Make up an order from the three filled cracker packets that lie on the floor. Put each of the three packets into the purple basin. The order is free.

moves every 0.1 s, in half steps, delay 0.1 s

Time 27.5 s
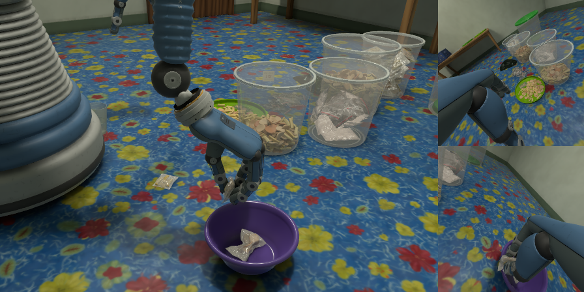C530 R510639433499600501599501487001t526553697i536580700m508579699r478581694e469467453 L429572581500600500418500443154t526517696i537333698m507332700r478331694e382423632

R538566416
R527568439
R516568459
R508558479t501503499i500502500m499505500r499506501
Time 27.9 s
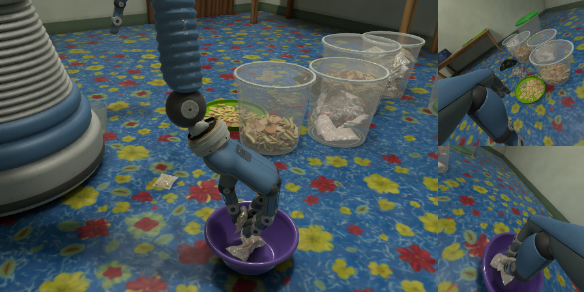C530 R517650417497600501599503485001t526553697i536580700m508579699r478581694e459481441 L429572581500600500418500443154t526517696i537333698m507332700r478331694e382424632

R501546493498500492500t500489500i501517502m499519501r500515501
R498528501t500477501i500534502m499536502r500532501
R497512504499500494500t500474501i500536500m500539502r501535499
Rm501524500r500524499
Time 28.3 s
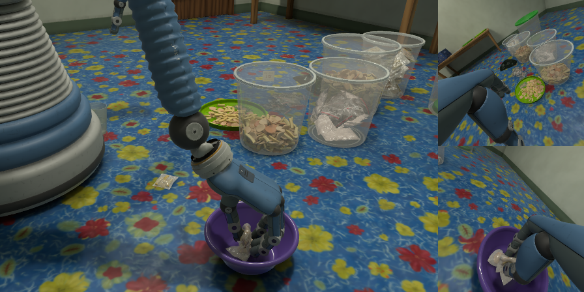C530 R518659414498600500599502484028t526543698i537596701m506598700r478597695e444495436 L429572581500600500418500443154t526517696i537333698m507332700r478331694e382424632

Rt500493500i500513499m501510499r500513499
hold
hold
R496494502i500501499
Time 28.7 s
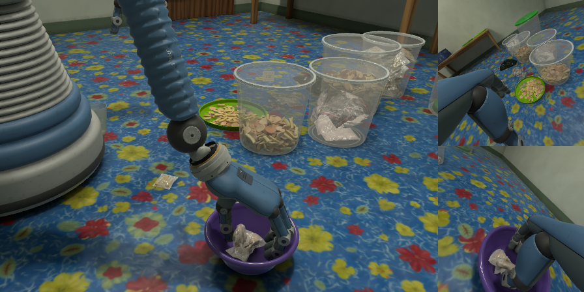C530 R519660414500600500599500484070t526526698i537622700m507623700r478623694e441497435 L429572581500600500418500443154t526517696i537333698m507332700r478331694e382424632

hold
hold
hold
hold
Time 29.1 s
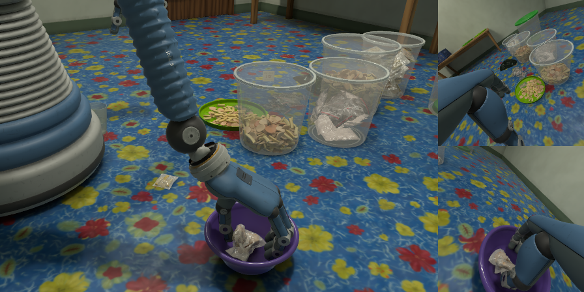C530 R518660414500600500599500484070t526526698i537623699m507623700r478624694e441497435 L429572581500600500418500443154t526517696i537333698m507332700r478331694e382424632

hold
hold
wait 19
R497478504
R495460504
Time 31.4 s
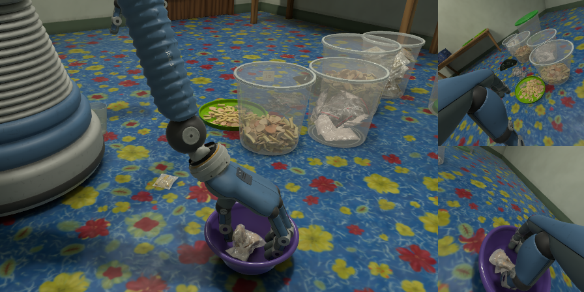C530 R518660414500600500599500484070t526526698i537623699m507623700r478624694e441497435 L429572581500600500418500443154t526517696i537333698m507332700r478331694e382424632

R494444507
R487432515
R479424525
R467418542t500502500m500499500r500495500
